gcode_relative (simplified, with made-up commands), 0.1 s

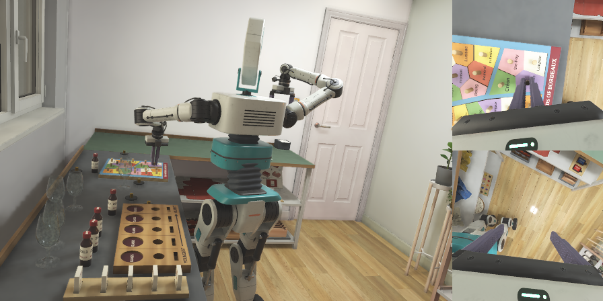R 281 -374 423, 0 0 -100, 0 -100 0, 128. L 583 254 47, 17 -2 -99, -6 -100 1, 11. Base. Camera -1315 865 614, 85 -49 -22, -47 -87 13

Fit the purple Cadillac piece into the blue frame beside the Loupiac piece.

T2 G91 G1 X-0.7 Y-0.1 Z-2.1 A0.5 B-1.7 C-0.5 S0.1
